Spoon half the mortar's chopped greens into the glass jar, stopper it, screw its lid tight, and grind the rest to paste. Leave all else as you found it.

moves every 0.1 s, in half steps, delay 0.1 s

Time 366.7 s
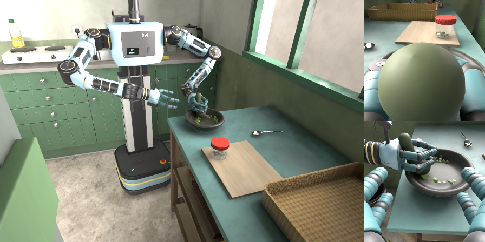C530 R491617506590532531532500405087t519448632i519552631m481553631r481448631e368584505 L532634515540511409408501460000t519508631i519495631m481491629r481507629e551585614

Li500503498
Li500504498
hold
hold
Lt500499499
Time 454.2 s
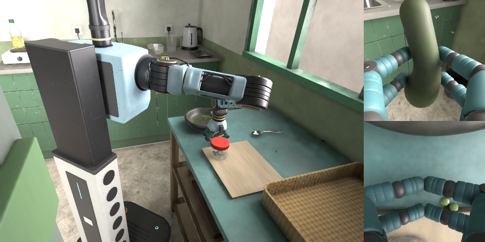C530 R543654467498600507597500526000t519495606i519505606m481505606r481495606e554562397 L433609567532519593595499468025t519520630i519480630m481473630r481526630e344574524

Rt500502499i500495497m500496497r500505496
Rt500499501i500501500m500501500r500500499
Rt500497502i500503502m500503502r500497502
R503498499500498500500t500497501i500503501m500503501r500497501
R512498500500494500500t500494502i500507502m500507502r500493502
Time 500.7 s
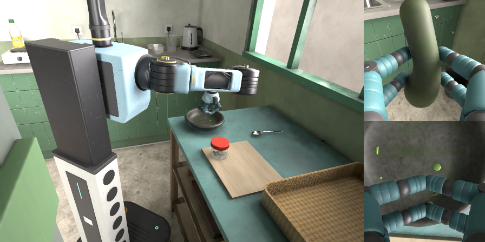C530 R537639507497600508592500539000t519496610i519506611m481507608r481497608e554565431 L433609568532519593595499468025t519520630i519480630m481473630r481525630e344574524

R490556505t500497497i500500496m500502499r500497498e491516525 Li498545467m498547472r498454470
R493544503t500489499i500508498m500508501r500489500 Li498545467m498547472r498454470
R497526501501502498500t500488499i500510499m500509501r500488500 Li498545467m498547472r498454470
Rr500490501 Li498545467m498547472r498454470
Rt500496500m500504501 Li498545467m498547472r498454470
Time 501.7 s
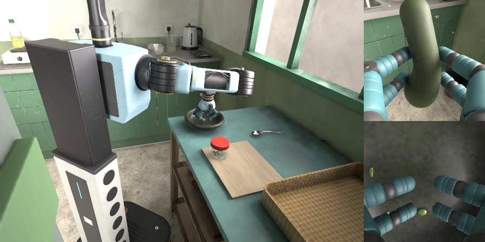C530 R535649509498600508593499536017t519483609i519517609m481517609r481483609e553568434 L433609568532519593595499468025t519520630i519480630m481473630r481525630e344574524

Li498545467m498547472r498454470
Li498545467m498547472r498454470
Li498545467m498547472r498454470
Li498545467m498547472r498454470
Li498545467m498547472r498454470
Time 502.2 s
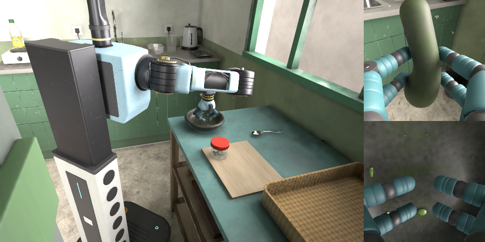C530 R535649509498600508593499536017t519483609i519517609m481517609r481483609e553568434 L433609568532519593595499468025t519520630i519480630m481473630r481525630e344574524

R500500496 Li498545467m498547472r498454470
Li498545467m498547472r498454470
Li498545467m498547472r498454470
Li498545467m498547472r498454470
Li498545467m498547472r498454470
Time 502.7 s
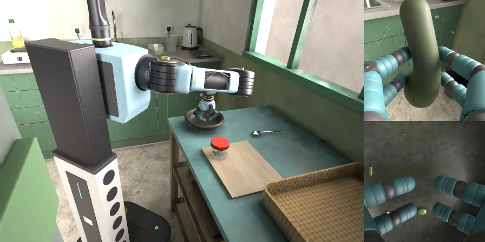C530 R535649508498600508593499536017t519483609i519517609m481517609r481483609e553568434 L433609568532519593595499468025t519520630i519480630m481473630r481525630e344574524

Li498545467m498547472r498454470
Li498545467m498547472r498454470
R499490497t500493500i500507500m500507500r500493500 Li498545467m498547472r498454470
R499456497t500490502i500510502m500510502r500491502 Li498545467m498547472r498454470
R498420499 Li498545467m498547472r498454470
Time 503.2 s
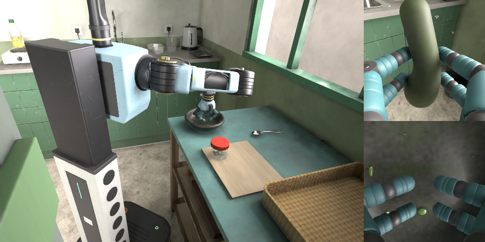C530 R535647508498600508593499536028t519477609i519522610m481522610r481478610e553567433 L433609568532519593595499468025t519520630i519480630m481473630r481525630e344574524

R497394498 Li498545467m498547472r498454470
R490386496 Li498545467m498547472r498454470
R476388493499500502500 Li498545467m498547472r498454470
R464392490 Li498545467m498547472r498454470
R453396488e502462501 Li498545467m498547472r498454470
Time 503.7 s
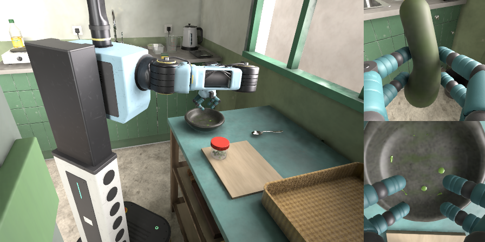C530 R533626508498600509593499536037t519474611i519527611m481527611r481474611e555560430 L433609568532519593595499468025t519520630i519480630m481473630r481525630e344574524

R452404487 Li498545467m498547472r498454470
R465434488 Li498545467m498547472r498454470
R481466493 Li498545467m498547472r498454470
Li498545467m498547472r498454470
Li498545467m498547472r498454470
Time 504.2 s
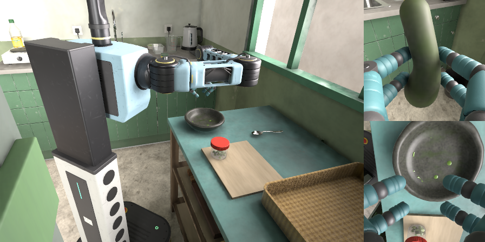C530 R525611506497600508593499536037t519474611i519527611m481527611r481474611e555555430 L433609568532519593595499468025t519520630i519480630m481473630r481525630e344574524

Li498545467m498547472r498454470
Li498545467m498547472r498454470
Li498545467m498547472r498454470 B500501499
Li498545467m498547472r498454470 B500504495
Li498545467m498547472r498454470 B500507490
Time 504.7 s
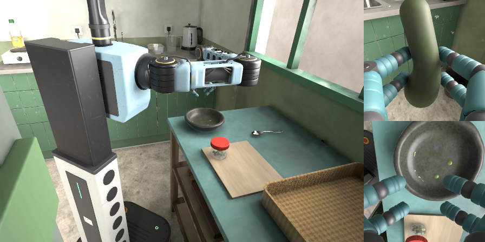C530 R525611506497600508593500536037t519474611i519527611m481527611r481474611e554555430 L433609568532519593595499468025t519520630i519480630m481473630r481525630e344574525

Li498545467m498547472r498454470 B500511485
Li498545467m498547472r498454470 B500514480
Li498545467m498547472r498454470 B500518474
Li498545467m498547472r498454470 B500521470
Li498545467m498547472r498454470 B500524465
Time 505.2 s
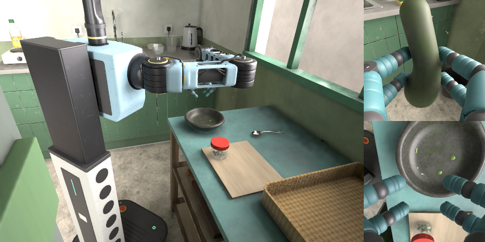C530 R524611501498600508596500528037t519474611i519527611m481527611r481474611e547555423 L438609571540519590591499459025t519520630i519480630m481473630r481525630e345574536

Li498545467m498547472r498454470 B500528461
Li498545467m498547472r498454470 B500531456
Li498545467m498547472r498454470 B501534452
Li498545467m498547472r498454470 B501537448
Li498545467m498547472r498454470 B501539444
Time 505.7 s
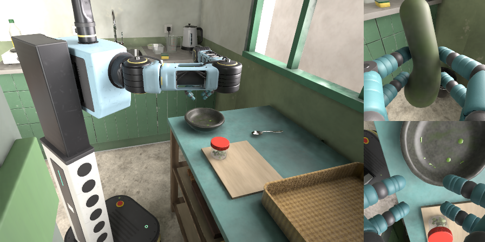C530 R521611494499600509599500512037t519474611i519527611m481527611r481474611e529555412 L446609575553519583584499446025t519520630i519480630m481473630r481525630e350574558

Li498545467m498547472r498454470 B501542440
Li498545467m498547472r498454470 B501545437
Li498545467m498547472r498454470 B502547433
Li498545467m498547472r498454470 B502548430
Li498545467m498547472r498454470 B502551428
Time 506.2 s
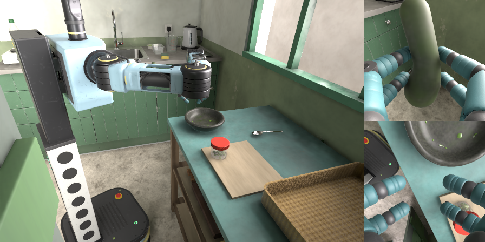C530 R513611483501600509599500488037t519474611i519527611m481527611r481474611e501555401 L461609580572519567569499427025t519520630i519480630m481473630r481525630e364574587

Li498545467m498547472r498454470 B502553425
Li498545467m498547472r498454470 B503554423
Li498545467m498547472r498454470 B503555421
Li498545467m498547472r498454470 B503557419
Li498545467m498547472r498454470 B503558417
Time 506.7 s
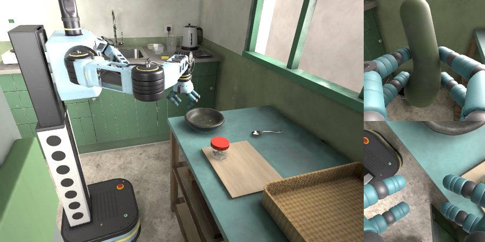C530 R501611472504600508591500460037t519474611i519527611m481527611r481474611e465555398 L480609581588519543544499410025t519520630i519480630m481473630r481525630e389574616

Li498545467m498547472r498454470 B503559417
Li498545467m498547472r498454470 B503559416
Li498545467m498547472r498454470 B503559415
Li498545467m498547472r498454470 B503559415
Li498545467m498547472r498454470 B503560415
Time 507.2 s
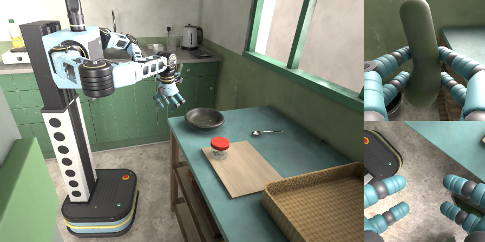C530 R483611465506600506571500430037t519474611i519527611m481527611r481474611e427555406 L501609574598519510510499401025t519520630i519480630m481473630r481525630e425574637

Li498545467m498547472r498454470 B503560416
Li498545467m498547472r498454470 B503559417
Li498545467m498547472r498454470 B503558417
Li498545467m498547472r498454470 B503557418
Li498545467m498547472r498454470 B503555420
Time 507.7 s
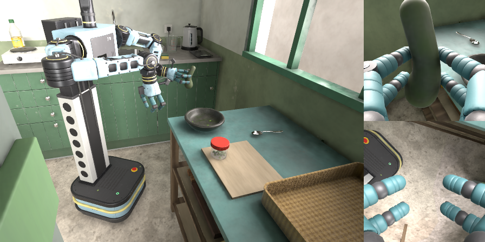C530 R468611464508600504548500412037t519474611i519527611m481527611r481474611e394555427 L516609564596519481481499402025t519520630i519480630m481473630r481525630e466574646

Li498545467m498547472r498454470 B502554423
Li498545467m498547472r498454470 B502553425
Li498545467m498547472r498454470 B502552427
Li498545467m498547472r498454470 B502550429
Li498545467m498547472r498454470 B502547432
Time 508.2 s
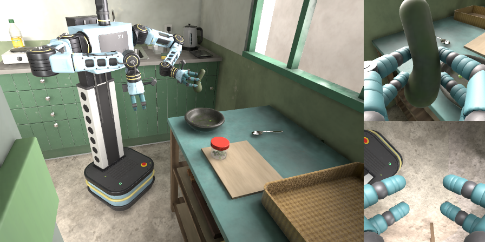C530 R451611469508600501518500402037t519474611i519527611m481527611r481474611e371555453 L529609548586519452451499413025t519520630i519480630m481473630r481525630e502574643

Li498545467m498547472r498454470 B502545436
Li498545467m498547472r498454470 B501543439
Li498545467m498547472r498454470 B501540443
Li498545467m498547472r498454470 B501537447
Li498545467m498547472r498454470 B501534451
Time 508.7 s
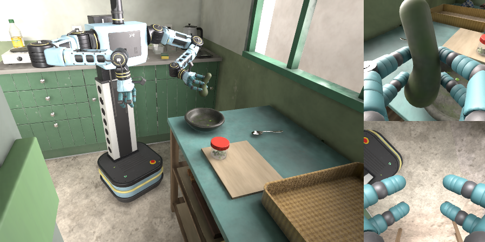C530 R441611474508600500497500400037t519474611i519527611m481527611r481474611e359555478 L534609535574519435434499425025t519520630i519480630m481473630r481525630e530574633

Li498545467m498547472r498454470 B501532455
Li498545467m498547472r498454470 B500529459
Li498545467m498547472r498454470 B500525464
Li498545467m498547472r498454470 B500522469
Li498545467m498547472r498454470 B500519474
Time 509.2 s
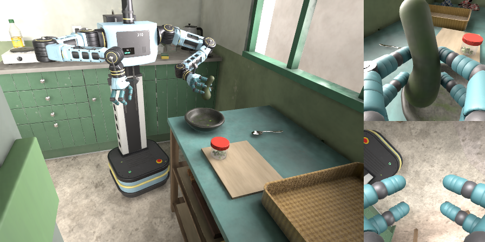C530 R435611479508600498482500402037t519474611i519527611m481527611r481474611e354555495 L536609525562519424423499436025t519520630i519480630m481473630r481525630e547574623

Li498545467m498547472r498454470 B500515478
Li498545467m498547472r498454470 B500511483
Li498545467m498547472r498454470 B500508489
Li498545467m498547472r498454470 B500505494
Li498545467m498547472r498454470
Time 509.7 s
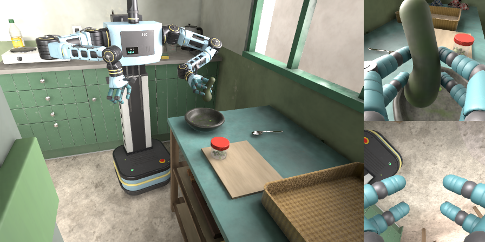C530 R432611482508600498475500403037t519474611i519527611m481527611r481474611e353555502 L536609521557519420419499442025t519520630i519480630m481473630r481525630e553574619

Li498545467m498547472r498454470
Li498545467m498547472r498454470
Li498545467m498547472r498454470
Li498545467m498547472r498454470
Li498545467m498547472r498454470
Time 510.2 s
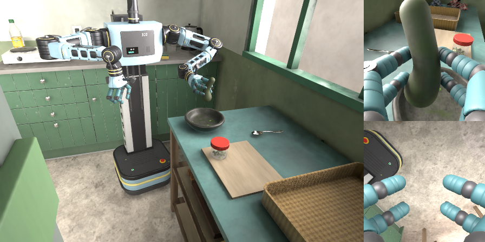C530 R432611482508600498475500403037t519474611i519527611m481527611r481474611e353555502 L536609521557519420419499442025t519520630i519480630m481473630r481525630e553574619

Li498545467m498547472r498454470
Li498545467m498547472r498454470
Li498545467m498547472r498454470
Li498545467m498547472r498454470
Li498545467m498547472r498454470
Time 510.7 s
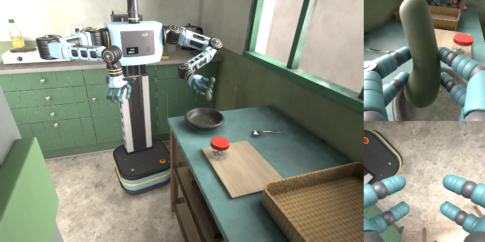C530 R432611482508600498475500403037t519474611i519527611m481527611r481474611e353555502 L536609521557519420419499442025t519520630i519480630m481473630r481525630e553574619

Li498545467m498547472r498454470
L499498502i498545467m498547472r498454470
L504518490i498545467m498547472r498454470
L509544477498502499500i498545467m498547472r498454470
L514566469498504499500i498545467m498547472r498454470
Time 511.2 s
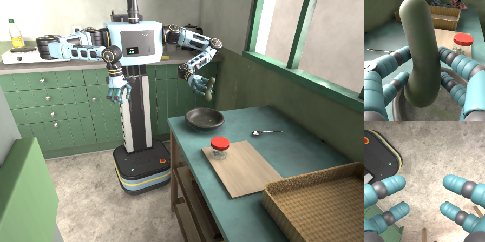C530 R432611482508600498475500403037t519474611i519527611m481527611r481474611e353555502 L536611520557519420419499442025t519520630i519480630m481473630r481525630e553575617

L515574464499506497500i498545467m498547472r498454470
L518576464i498545467m498547472r498454470
L517576466501506498500i498545467m498547472r498454470
L511564474500504500500i498545467m498547472r498454470
L506548487i498545467m498547472r498454470
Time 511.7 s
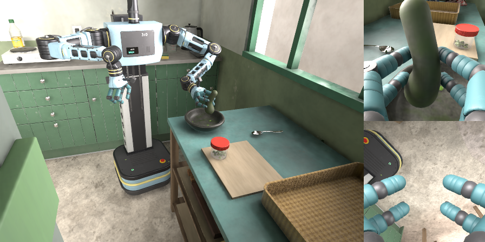C530 R432611482508600498475500403037t519474611i519527611m481527611r481474611e353555502 L540627511554517418417500445025t519520630i519480630m481473630r481525630e550582610

L500528496i498545467m498547472r498454470
Li498545467m498547472r498454470
Li498545467m498547472r498454470
Li498545467m498547472r498454470
Li498545467m498547472r498454470
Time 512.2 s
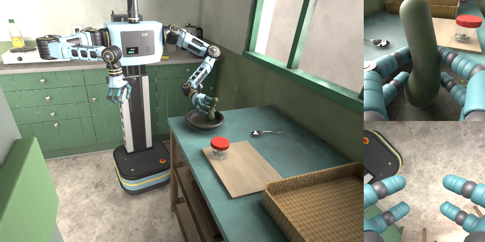C530 R432611482508600498475500403037t519474611i519527611m481527611r481474611e353555502 L541632510554517418416500445025t519520630i519480630m481473630r481525630e549583609

Li498545467m498547472r498454470
L498498503i498545467m498547472r498454470
L498502503i498545467m498547472r498454470
L498506503i498545467m498547472r498454470
L499508502i498545467m498547472r498454470
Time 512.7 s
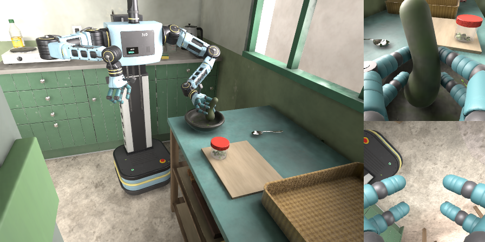C530 R432611482508600498475500403037t519474611i519527611m481527611r481474611e353555502 L541633510554517418416500445025t519520630i519480630m481473630r481525630e549584609

L499508502i498545467m498547472r498454470
L501512503i498545467m498547472r498454470
L502508504i498545467m498547472r498454470
L500508507t499470484i500544470r500454473
L496508507
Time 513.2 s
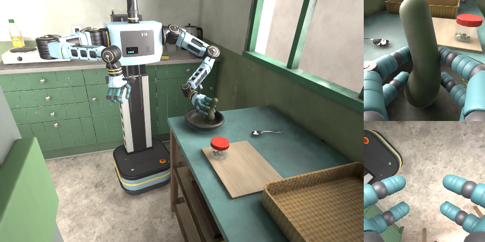C530 R432611482508600498475500403037t519474611i519527611m481527611r481474611e353555502 L541634510554517418416500445025t519520630i519480630m481473630r481525630e549584609

L492504502
L493504496
L500506493
L506506494
L509506501
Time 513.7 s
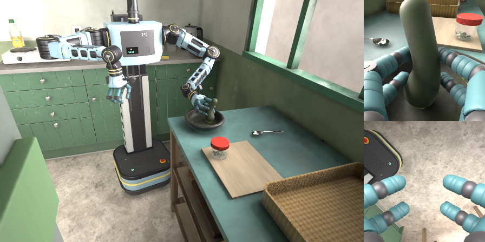C530 R432611482508600498475500403037t519474611i519527611m481527611r481474611e353555502 L540634510554517418416501445025t518520630i519480630m481473630r481525630e548584608

L509504508
L502506513
L495506511
L491506504
L492506498
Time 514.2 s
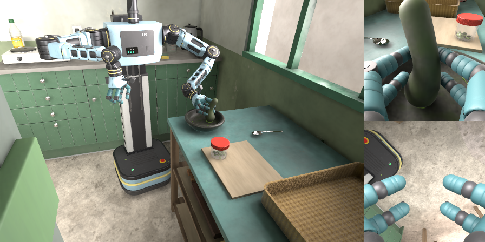C530 R432611482508600498475500403037t519474611i519527611m481527611r481474611e353555502 L541634511554517418416500445024t518520630i519480630m481473630r481525630e548584609

L499506494
L503506495
hold
hold
hold
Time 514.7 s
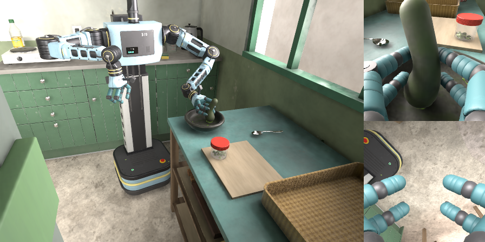C530 R432611482508600498475500403037t519474611i519527611m481527611r481474611e353555502 L541634510554517418416501445024t518520630i519480630m481473630r481525630e548584608

hold
hold
hold
L497492489
L492482474
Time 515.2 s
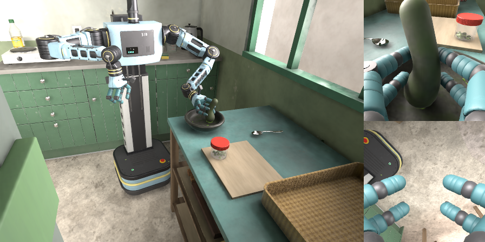C530 R432611482508600498475500403037t519474611i519527611m481527611r481474611e353555502 L541634510554517418416500445024t518520630i519480630m481473630r481525630e548584608

L482476449
L474480435
L475494445
L483508466
L491510488
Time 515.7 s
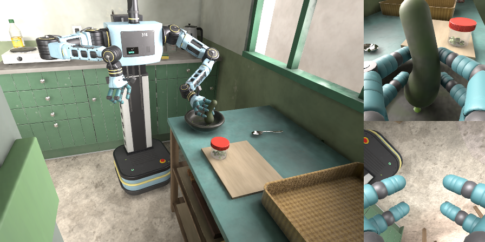C530 R432611482508600498475500403037t519474611i519527611m481527611r481474611e353555502 L537632499554517418416500445024t518520630i519480630m481473630r481525630e545587600

hold
hold
hold
hold
hold
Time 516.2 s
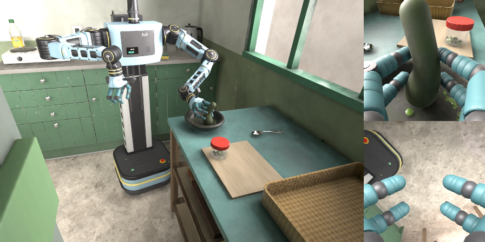C530 R432611482508600498475500403037t519474611i519527611m481527611r481474611e353555502 L537633498554517418416500445024t518520630i519480630m481473630r481525630e545587599

L499498502
hold
L500500500
hold
Lt501470484i499545469m499547472r499455472
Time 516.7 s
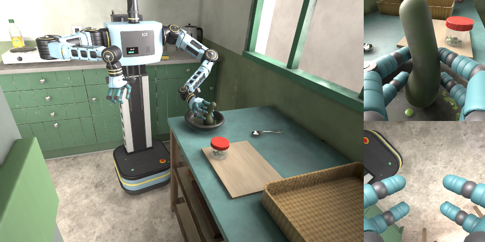C530 R432611482508600498475500403037t519474611i519527611m481527611r481474611e353555502 L537633498554517418416500445024t518520630i519480630m481473630r481525630e545587599

hold
hold
L498496503
hold
hold
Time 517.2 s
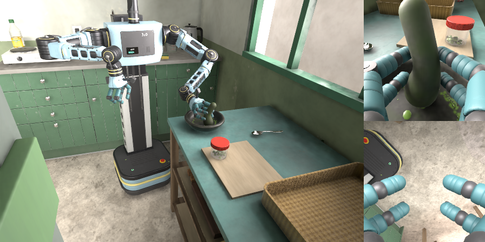C530 R432611482508600498475500403037t519474611i519527611m481527611r481474611e353555502 L537634497554517418416500445024t519520630i519479630m481473630r481525630e545587599

L499502502
L499506502
L499508502
L501510503
hold
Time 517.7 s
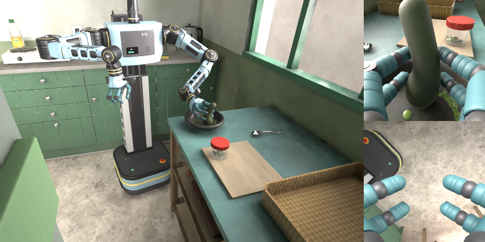C530 R432611482508600498475500403037t519474611i519527611m481527611r481474611e353555502 L537634498554517418416500445024t520520630i519480630m481473630r481525630e544588599

L502508504t499471485i499545469m499547472r499454472
L500508507
L498506508
L493508503
L494506499
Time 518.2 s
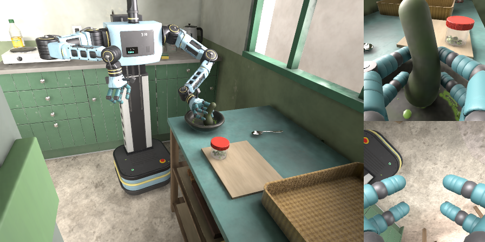C530 R432612482508600498475500403037t519474611i519527611m481527611r481474611e353555502 L537634498554517418416500445024t519520630i519480630m481473630r481525630e544588599

L499506494
L506506494
L509506501
L509506508
L502506513
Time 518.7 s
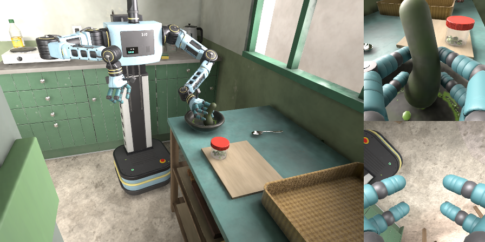C530 R432611482508600498475500403037t519474611i519527611m481527611r481474611e353555502 L537634497554517418416500445024t519520630i519480630m481473630r481525630e544588599

L495506511
L491506504
L492506498
L498506496
L502506497
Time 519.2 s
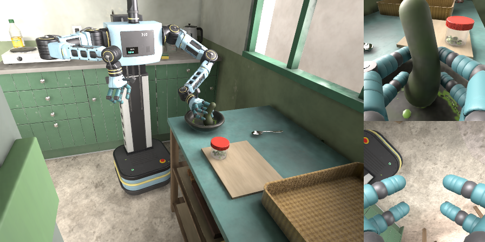C530 R432611482508600498475500403037t519474611i519527611m481527611r481474611e353555502 L537634497554517418417500445024t519520630i519480630m481472630r481525630e544588598

L504506498
hold
hold
hold
hold
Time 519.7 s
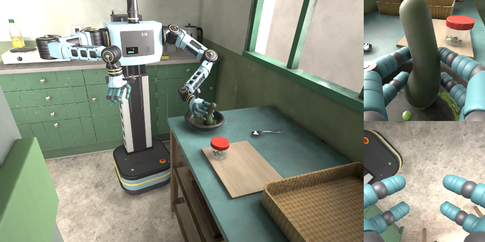C530 R432611482508600498475500403037t519474611i519527611m481527611r481474611e353555502 L537634497554517418416501445024t519520630i519480630m481473630r481525630e544588598

hold
hold
hold
hold
hold
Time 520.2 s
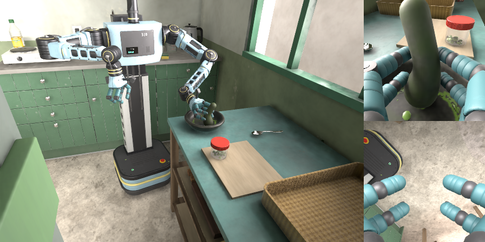C530 R432611482508600498475500403037t519474611i519527611m481527611r481474611e353555502 L537634497554517418416500445024t519520630i519480630m481473630r481525630e544588598

hold
hold
hold
hold
hold
